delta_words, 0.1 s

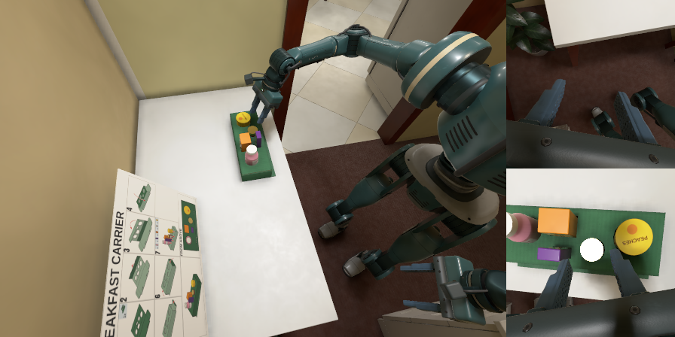R 22 646 605, -34 92 -19, -46 1 89, 48. L 364 593 38, -40 91 10, 21 -1 98, 62. Base. Camera 791, 1 86 50, 100 -1 0

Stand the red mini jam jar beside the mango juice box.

R right 5 up 37 away 2 tipaway 0 L right 0 B500500500
